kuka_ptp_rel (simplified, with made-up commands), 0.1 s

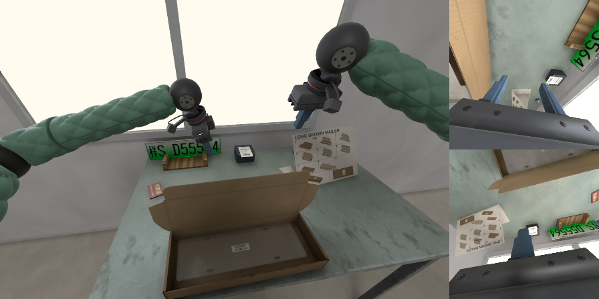R joints 86 65 -54 134 92 -107 65, 573 -303 1327, 34 0 -94, -2 100 -1, 0. L joints 87 33 -73 119 84 -87 -6, 663 -32 1218, 20 -28 -94, 98 2 21, 66. Torso joints 757. Base. Camera 151 -17 1536, 83 -11 -55, -14 -99 0

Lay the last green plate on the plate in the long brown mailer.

R: PTP_REL {A1 -0.01, A2 0.07, A3 0.03, A4 0.03, A5 0.02, A6 0.03, A7 -0.03}
L: PTP_REL {A1 -0.63, A2 0.03, A3 -0.21, A4 -2.52, A5 0.12, A6 0.26, A7 -2.46}
L: GRIP(60.6)
